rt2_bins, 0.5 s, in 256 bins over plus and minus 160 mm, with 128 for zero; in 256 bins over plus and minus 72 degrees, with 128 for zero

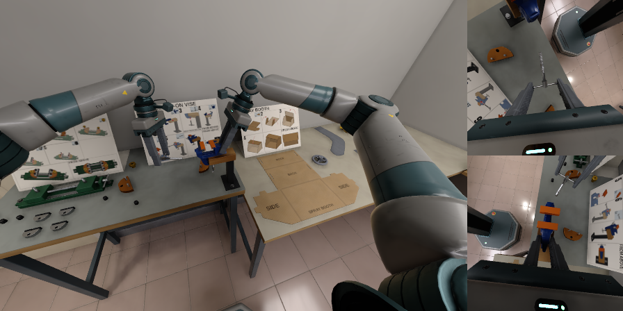R 622 -127 1111, -1 44 -90, 100 1 0, 22. L 668 102 1084, -16 0 -99, -92 36 15, 63. Base. Camera 139 -26 1483, 73 -23 -64, -30 -96 0

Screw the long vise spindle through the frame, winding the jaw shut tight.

0 128 128 128 128 128 128 255 103 107 149 134 133 154 148 128 128 128
